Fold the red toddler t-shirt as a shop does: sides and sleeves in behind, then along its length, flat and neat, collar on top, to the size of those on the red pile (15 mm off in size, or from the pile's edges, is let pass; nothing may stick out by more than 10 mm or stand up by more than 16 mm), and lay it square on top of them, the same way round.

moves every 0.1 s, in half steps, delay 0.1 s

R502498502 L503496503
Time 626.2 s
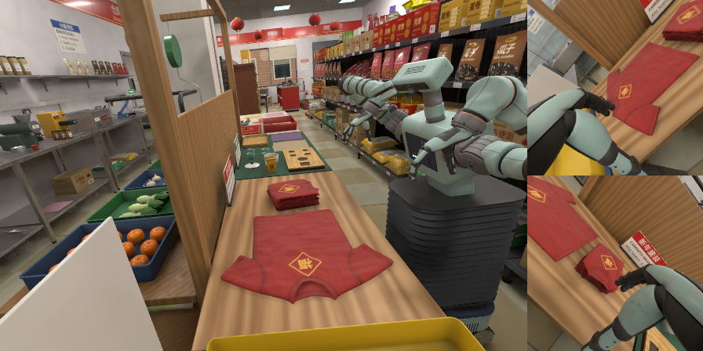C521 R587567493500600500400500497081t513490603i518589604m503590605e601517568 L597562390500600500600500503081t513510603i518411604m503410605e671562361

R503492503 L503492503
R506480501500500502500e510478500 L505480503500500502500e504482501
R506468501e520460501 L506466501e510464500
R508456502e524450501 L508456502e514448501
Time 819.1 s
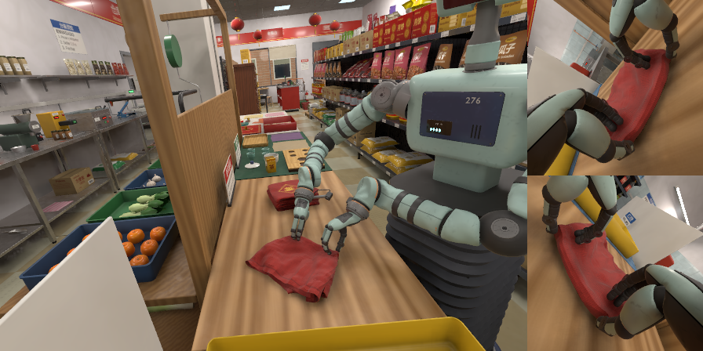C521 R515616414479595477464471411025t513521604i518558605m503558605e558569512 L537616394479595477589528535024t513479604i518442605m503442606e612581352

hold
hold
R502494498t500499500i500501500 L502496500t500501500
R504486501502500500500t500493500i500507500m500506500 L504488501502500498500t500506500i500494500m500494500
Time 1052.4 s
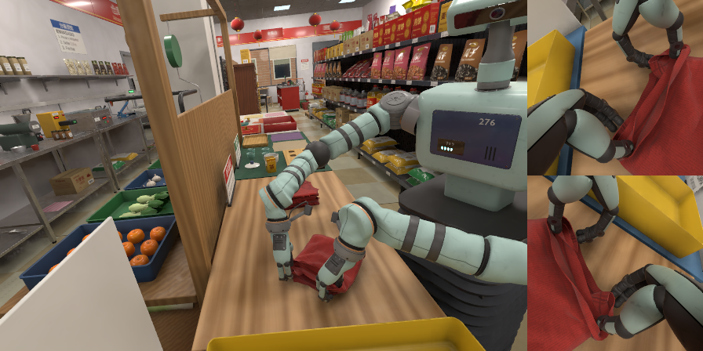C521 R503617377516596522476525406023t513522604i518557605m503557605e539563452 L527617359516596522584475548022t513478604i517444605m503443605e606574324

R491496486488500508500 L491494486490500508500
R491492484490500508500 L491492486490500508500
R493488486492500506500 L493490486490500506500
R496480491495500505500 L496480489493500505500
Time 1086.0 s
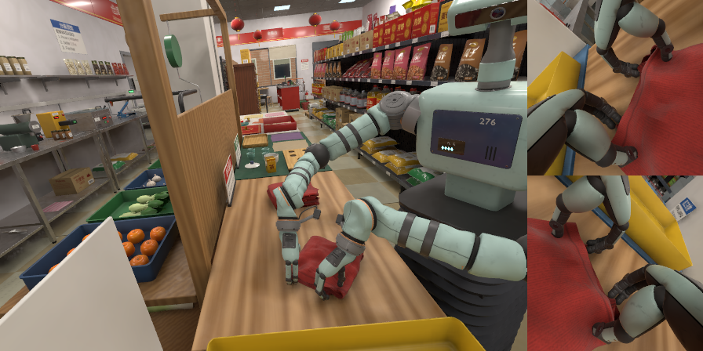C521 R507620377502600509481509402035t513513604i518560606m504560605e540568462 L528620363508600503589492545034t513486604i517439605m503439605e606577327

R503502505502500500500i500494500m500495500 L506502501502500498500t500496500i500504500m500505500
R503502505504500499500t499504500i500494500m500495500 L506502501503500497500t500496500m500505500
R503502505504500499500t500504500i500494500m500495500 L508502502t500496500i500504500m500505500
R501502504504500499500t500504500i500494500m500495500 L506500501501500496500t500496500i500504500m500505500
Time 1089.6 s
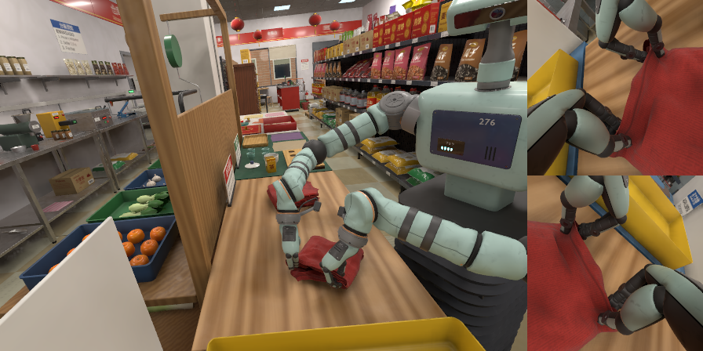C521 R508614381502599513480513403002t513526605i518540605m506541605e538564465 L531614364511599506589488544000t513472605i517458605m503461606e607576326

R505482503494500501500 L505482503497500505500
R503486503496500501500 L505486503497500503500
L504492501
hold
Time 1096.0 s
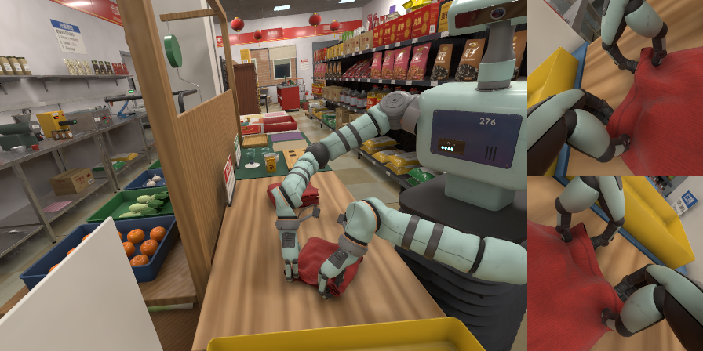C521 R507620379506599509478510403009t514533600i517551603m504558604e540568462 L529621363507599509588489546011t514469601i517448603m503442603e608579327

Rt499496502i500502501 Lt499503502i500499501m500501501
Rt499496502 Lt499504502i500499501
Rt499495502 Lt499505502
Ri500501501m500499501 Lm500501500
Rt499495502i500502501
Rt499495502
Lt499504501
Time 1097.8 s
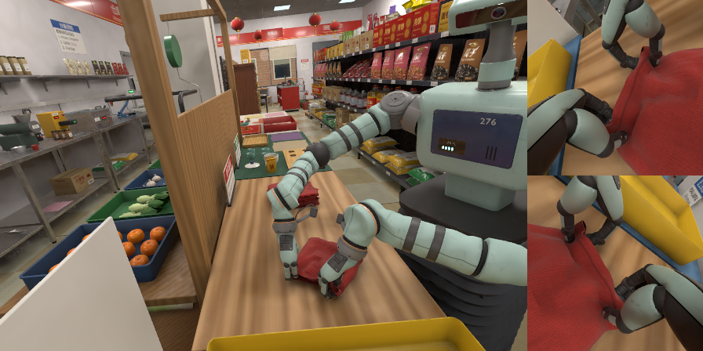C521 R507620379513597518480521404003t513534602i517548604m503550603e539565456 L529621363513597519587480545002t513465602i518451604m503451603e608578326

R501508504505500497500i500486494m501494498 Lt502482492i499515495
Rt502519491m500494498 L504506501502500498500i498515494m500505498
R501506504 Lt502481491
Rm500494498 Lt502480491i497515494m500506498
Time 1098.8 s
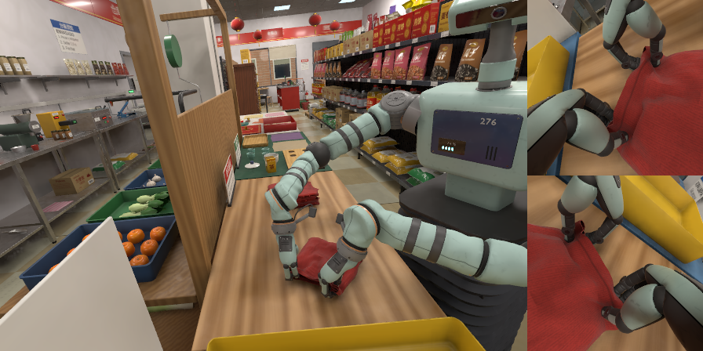C521 R507620379515597521480523405002t514534602i519548604m503549604e539565455 L529621364514597521587478544001t512466602i515452605m503452604e608578326

hold
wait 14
R501502504 L504502499
R501498504500498500500 L504496499498500500500
R501490504498498502500t501520491 L504488499496502501500
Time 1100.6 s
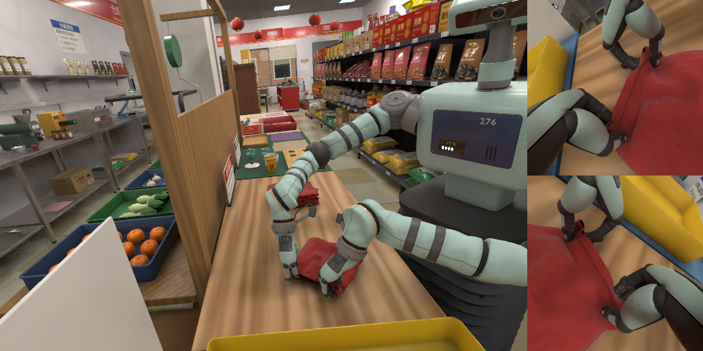C521 R507620379515597521480523405002t515534602i519548604m503549604e539565456 L529620364514597521587477544001t511466602i514452605m503453604e608578326

R503480505497500503500i498486494m501494497 L506478501494502501500
R505472505495500505500m501493497 L507472504493500503500
R506470508495500505500i497485494 L507470504495500505500
R507472506495500505500 L507472504495500505500
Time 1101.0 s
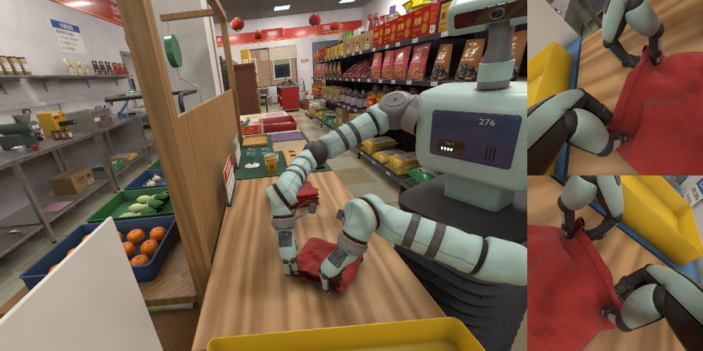C521 R507616380512598518480520404002t515534602i520548604m504548604e538564460 L530616364513598517588481544001t511466602i514452605m503453604e608577325

R505474505495500503500t501520490 L507474504493500505500
R505480503495500503500i501484493 L505480503
R503484503496500501500t503521490 L505486503498500502500
R503490503
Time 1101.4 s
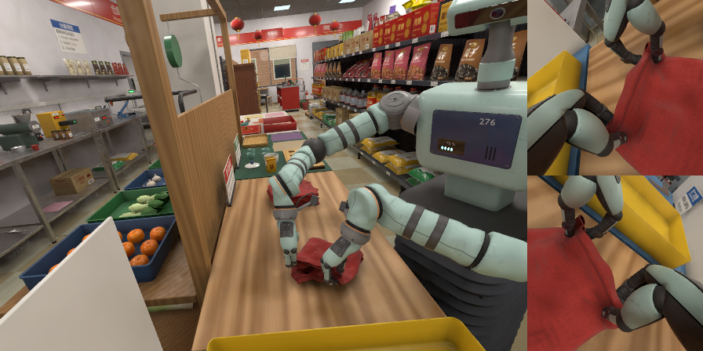C521 R508612381509599514480516403002t513534603i515548605m504548604e538563464 L531612364510599513588485545001t511466602i514452605m503453604e607576325

R504496501
hold
hold
L502496500
hold
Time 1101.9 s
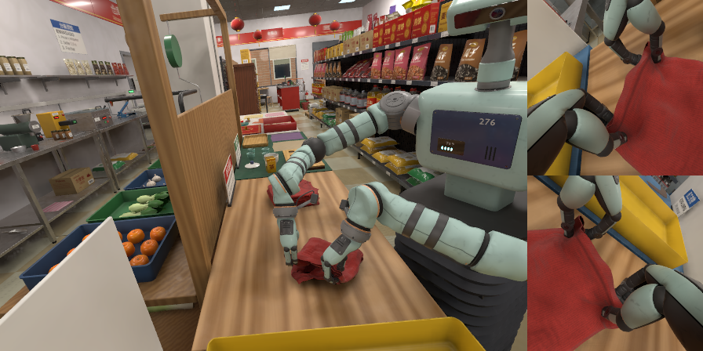C521 R508611381510599514480515403001t514534603i516548605m504548604e538563464 L531611365510599513588485545001t511466602i514452605m503453604e607576325

hold
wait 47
R503492503500500502500 L504492501500500502500
R505486503497500503500 L505486503498500502500
R507480506 L507480506498498502500
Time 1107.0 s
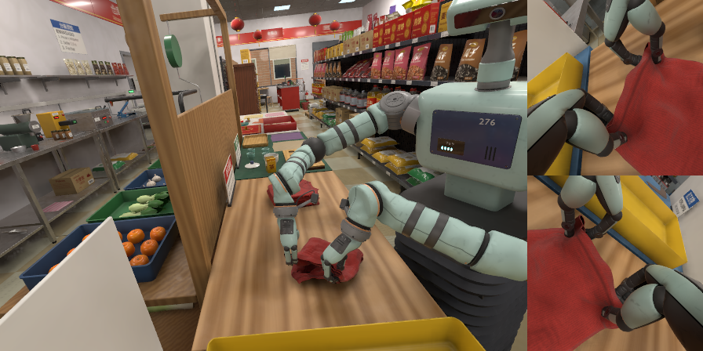C521 R508610381509599513479514403001t514534603i516548605m504548604e538562465 L531610365510599512588486545001t511466602i514452605m503453604e607576325

R508476508497500503500 L508476508497498503500
R510472510495500503500 L510472509495500505500
R510472510495500503500 L510470509
R508472508495500503500m500493497 L508472510497500503500
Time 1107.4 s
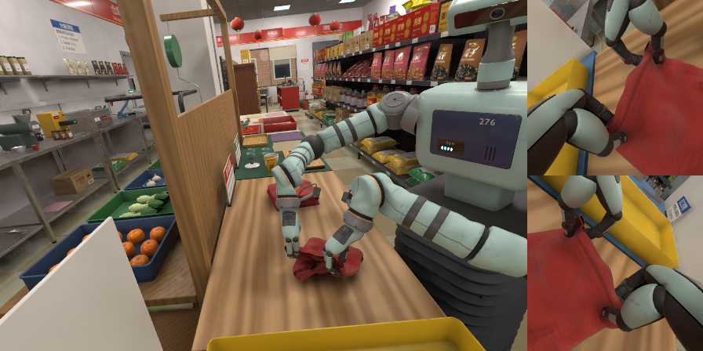C521 R510605384506599509479510403001t514534603i516548605m504548604e537561470 L533604367507599509588490546001t511466602i514452605m503453604e606575326

R506474508 L508476508495500503500
R507480506498502502500 L507480506
R507484506i500483493 L505484503498500502500
R503490503498500502500 L505490503
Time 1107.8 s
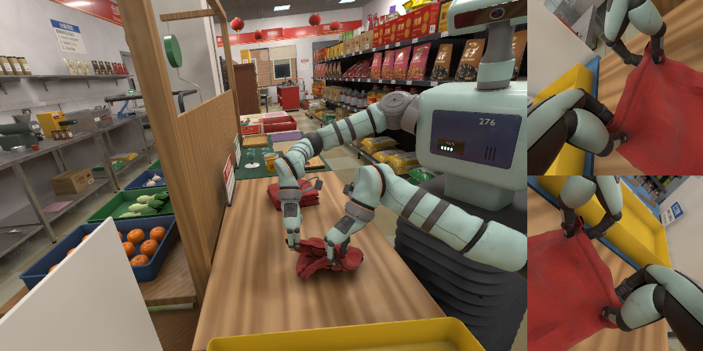C521 R510601385505600508478509403001t513534603i516548605m504547604e537559473 L533601368505600507588492546001t511466602i514452605m503453604e605575326

hold
Rt503522490
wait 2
R503500497502500500500t503522489m500493497 L500500498
R501506494502500498500 L499506496502500500500
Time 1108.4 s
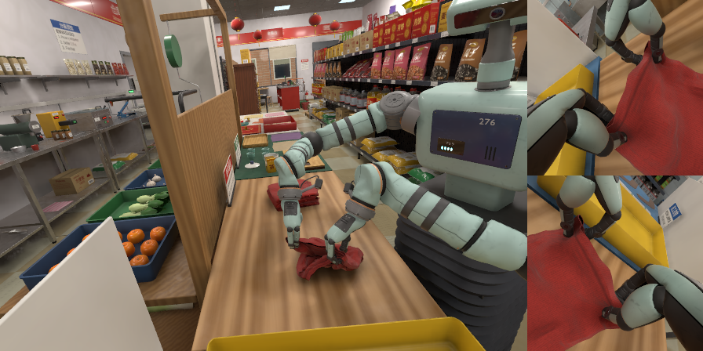C521 R510601385505600507478508403001t513534603i514548605m504547604e537559473 L533601368505600507588492546001t511466602i514452605m503453604e605575326

R497510493502500498500 L499510494502500498500
R496512491502500498500i503482492 L498514491504500499500
R498514489502500498500 L496518491504500499500
R498514491504500499500 L494518490504500499500
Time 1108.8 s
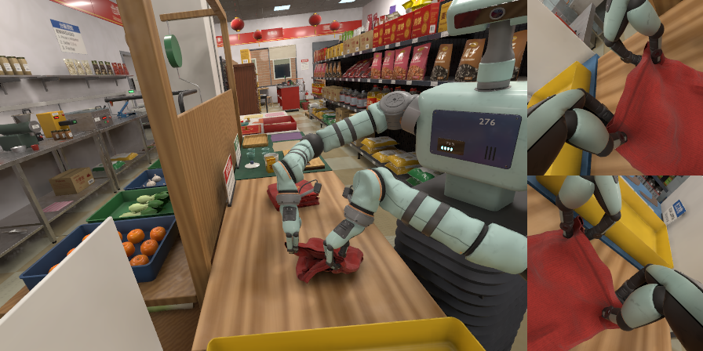C521 R509605383507599510479511403001t512534603i513548605m504547604e537561469 L532606367507599510588490546001t511466602i514452605m503453604e606576326

R497512493504500499500 L496518491502500498500
R499512494502500498500 L496520491502500498500
R499512496502500498500 L495520493504500499500
R499508496502500498500 L497518493
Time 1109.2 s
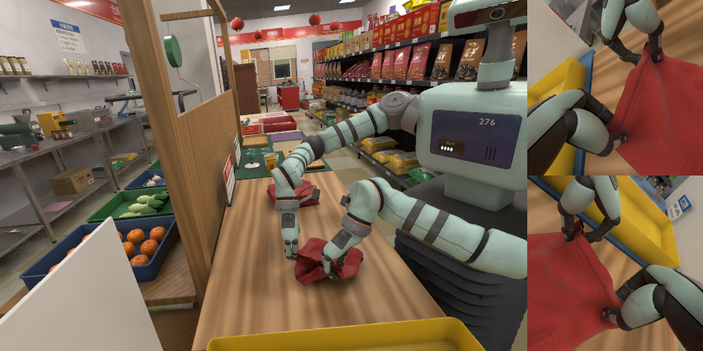C521 R508609382508599512479513403001t512534603i513548605m504547604e537562466 L531611365508599512588487545001t511466602i514452605m503453604e607577326

R501504496502500498500 L499512496502500498500
R502502498 L501508496
R502500500
hold
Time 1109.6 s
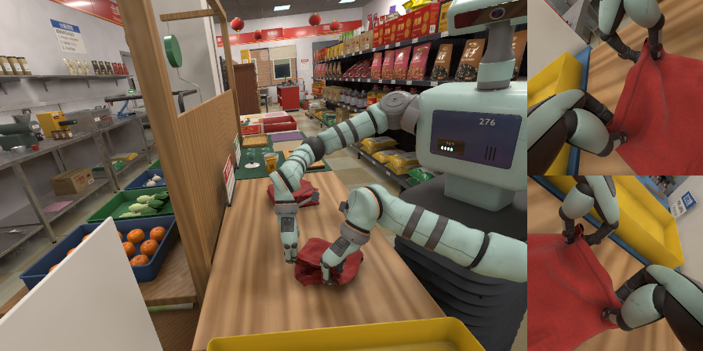C521 R508610381509599513479514403001t512534603i514548605m504547604e538562465 L530613364509599513588486545001t511466602i514452605m503453604e608577326

L502496500
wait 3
R504502499 L504494501
R505506497500498498500 L504490501
R505510495500496498500 L503486503
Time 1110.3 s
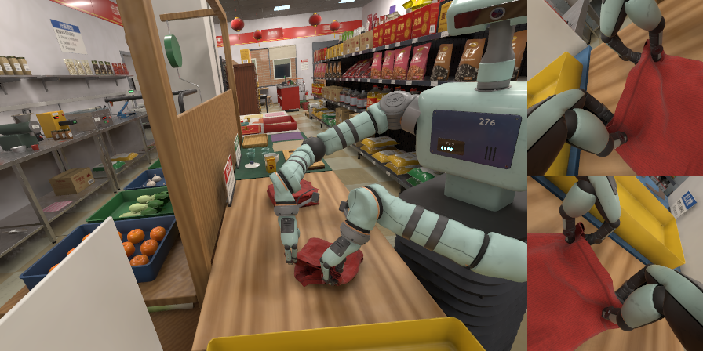C521 R508611381509599513480515403001t512534603i514548605m504547604e538562465 L530612365509599513588486545001t511466602i514452605m503453604e608577326

R508514492500494500500 L503484503498498500500
R508520492500494500500 L503480503
R508520492500494500500 L505478503498500502500
R508518494500494500500 L507478504495500503500
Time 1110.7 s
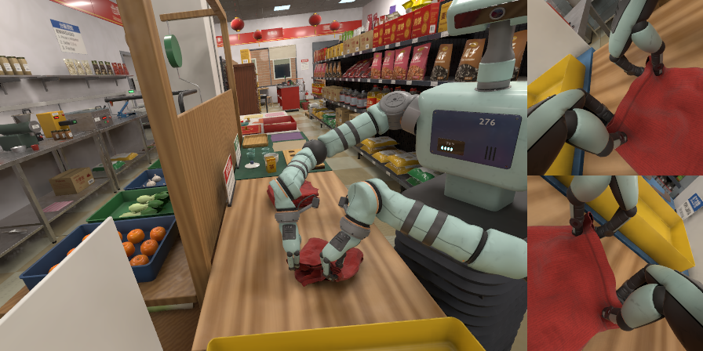C521 R509615379509599513484515402001t512534603i514548605m504547604e539565462 L531609365508599512588487546001t511466602i514452605m503453604e607576326

R508516494498494500500 L507478504495500503500e493490496
R507512495 L505482503
R505510497500498500500 L504486501498500502500
L504490501
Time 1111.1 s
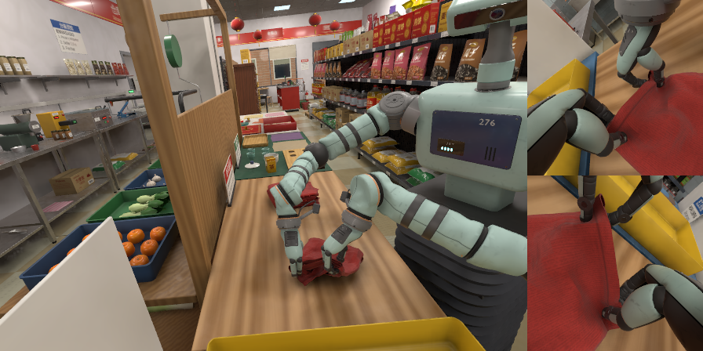C521 R510619378509599513487514402001t513534603i514548605m504547604e540567461 L531605366507599509588490546001t511466602i514452605m503453604e606575325

hold
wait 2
R504498499t503519492i503485494m500495498
Rt501502498i503497498m500506500
R504498499498500502500t500483501i502515500m500517501
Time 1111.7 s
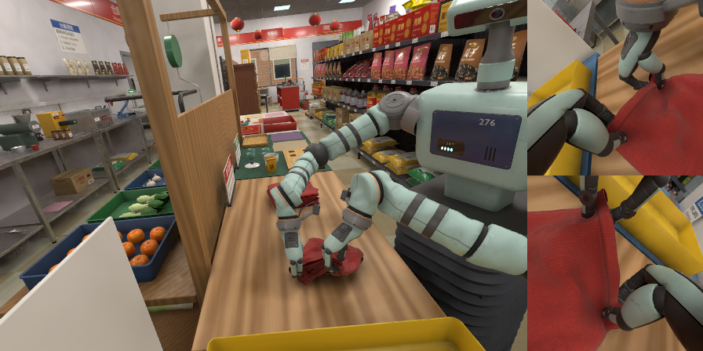C521 R510619378509599513488514402002t513534603i516548605m504548605e540567461 L531605366507599509588490546001t511466602i514452605m503453604e606575325

R503498497t499475501i501521500m500520500
R503496497498500502500t499474501i501522500m500516500
R501496494497500503500t500479499i501511500m500508500
R501498494t500486499i500503500
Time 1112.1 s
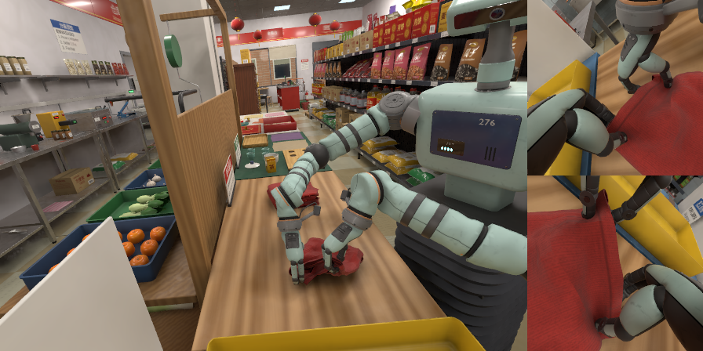C521 R510619377508599511487512402049t513508604i518570605m504568605e540568461 L531605366507599509588490546001t511466602i514452605m503453604e606575325

R501498494498500502500t500498500
R501496494t500505501
R503496495498500502500i500499500
R504496493
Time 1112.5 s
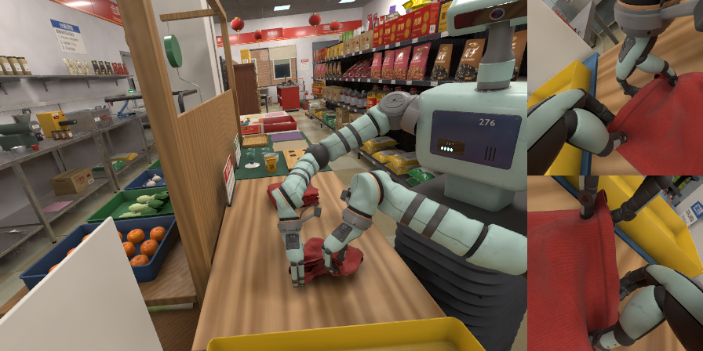C521 R510619376507599510487511401051t513506604i517570605m504569605e540568460 L531605366507599509588490546001t511466602i514452605m503453604e606575325

R502496492498500502500
R501496494497500503500
R503496495t500501500
R503496495498500502500
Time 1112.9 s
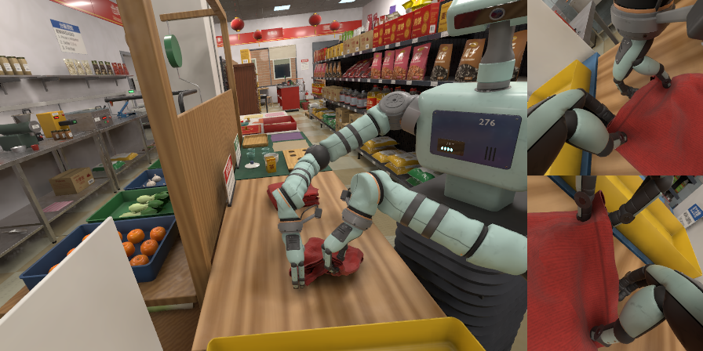C521 R510619374506600508487509401048t513508605i517569605m504569605e540568460 L531605366507599509588490546001t511466602i514452605m503453604e606575325

R501496494498500502500
R501496494498500502500
R501496494498500502500
R503496495498500502500
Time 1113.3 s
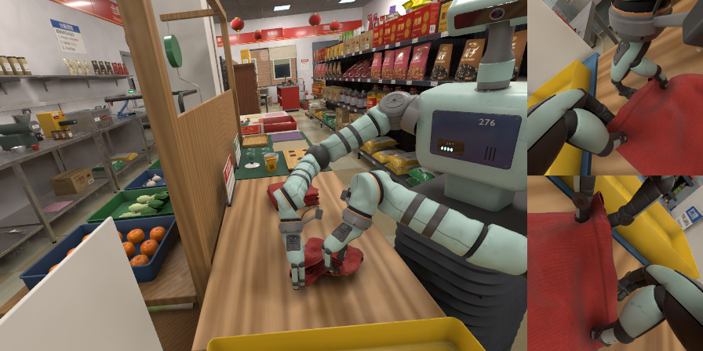C521 R510619373505600506487507401048t513509605i517569605m504569605e540569459 L531605366507599509588490546001t511466602i514452605m503453604e606575325

R503496497497500503500
hold
R502496498498500502500
hold
